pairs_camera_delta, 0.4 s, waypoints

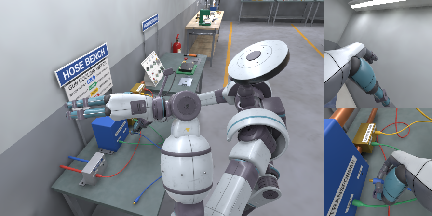R -213 186 1451, -60 72 34, 30 -19 94, 2, tips 24 41 133, 27 71 135, 9 56 78. L -191 -7 556, -86 3 50, 50 -11 86, 119, tips 21 14 152, 30 -130 154, 6 -130 154. Base. Camera 1058, -4 -82 -57

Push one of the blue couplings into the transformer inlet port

R: position x=-11 y=+20 z=+45 rotation rx=-1.0 ry=+3.0 rz=+2.2 grip=-2 thumb thumb_x=+3 thumb_y=+22 thumb_z=-11 index index_x=+4 index_y=-20 index_z=-12 middle middle_x=+0 middle_y=+0 middle_z=+0 | L: position x=+0 y=+0 z=-1 | base forward=+0 left=+0 turn_left=+0.0
